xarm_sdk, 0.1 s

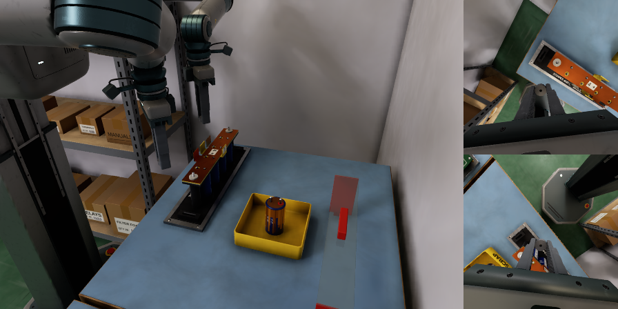R 370 -40 137, 0 0 -100, -59 81 0, 29. L 395 216 137, 0 0 -100, 57 -82 1, 28. Base. Camera 699 -665 557, -21 83 -52, 97 22 -3
right.set_servo_cartesian([369.7, -39.8, 136.9, 179.9, 0.2, -144.1])
right.set_gripper_position(190)
left.set_servo_cartesian([395.3, 215.8, 137.0, 179.7, -0.1, 34.5])
left.set_gripper_position(184)
base.move(0.0, 0.0, 0.0)

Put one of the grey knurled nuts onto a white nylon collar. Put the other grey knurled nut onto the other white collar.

right.set_servo_cartesian([408.6, -44.7, 157.6, 179.9, 0.1, -116.9])
right.set_gripper_position(0)
left.set_servo_cartesian([436.4, 211.2, 158.0, 179.7, 0.0, 61.5])
left.set_gripper_position(0)
base.move(-0.1, 0.0, 0.0)
